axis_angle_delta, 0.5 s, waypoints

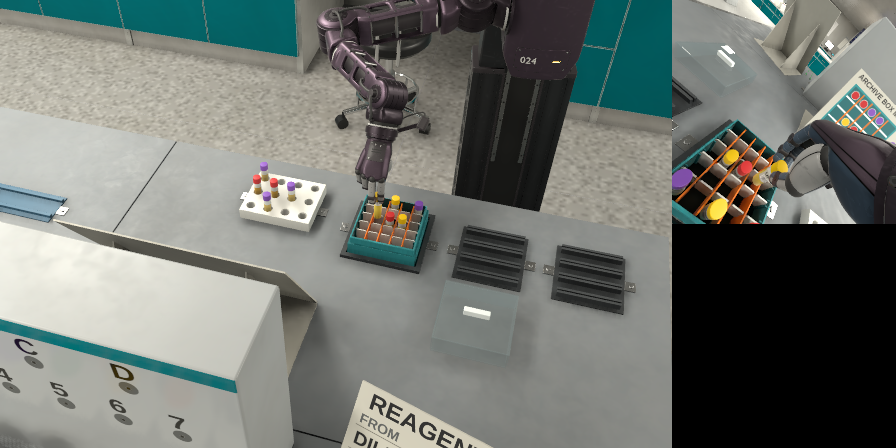R 488 -340 120, 0 0 -100, 98 -18 0, 10, tips 12 29 104, 20 51 105, 5 52 105, -9 36 47, -18 35 43. Base. Camera 1581 -300 1158, -69 -8 -72, -11 99 -1

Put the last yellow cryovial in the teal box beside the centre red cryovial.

position: 0.0 0.1 -1.3; rotation: -0.39 -0.92 -0.04 1.3; gripper: 0.0; thumb: 0.2 1.4 -0.5; index: -0.1 -0.7 -0.2; middle: 0.0 -0.7 -0.3; ring: 0.0 0.0 0.0; little: 0.0 0.0 0.0
base: 0.0 0.0 0.0
